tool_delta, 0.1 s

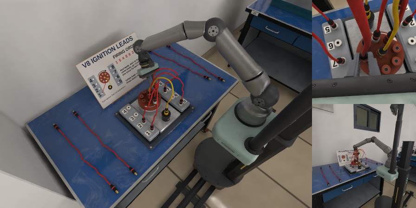R -10 808 676, 31 83 -47, -83 0 -55, 15. Base. Camera 1768, 0 82 57, 100 0 0

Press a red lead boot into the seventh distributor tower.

R498500503500497500485 B500500500
